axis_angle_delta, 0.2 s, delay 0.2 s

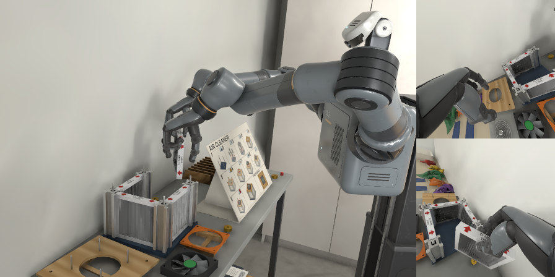R 589 -263 301, -6 25 -97, 98 22 0, 16, tips 17 27 124, 25 59 125, 6 60 124, -14 58 121. L 559 119 354, 0 -1 -100, -98 20 0, 31, tips 17 -13 124, 26 -79 125, 6 -43 74, -13 -40 67. Base. Camera 502 1084 697, -1 -96 -29, -100 0 6

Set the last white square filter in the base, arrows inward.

right position: 1.3 4.8 1.6; rotation: 0.00 0.00 1.00 17.5; gripper: 0.1; thumb: 0.1 1.3 -0.3; index: -0.1 -0.8 -0.3; middle: 0.0 -0.1 -0.1; ring: 0.0 -0.2 -0.1
left position: 0.0 0.0 0.0; thumb: 0.0 0.0 0.0; index: 0.0 0.0 0.0; middle: 0.0 0.0 0.0; ring: 0.0 0.0 0.0
base: 0.0 0.0 0.0
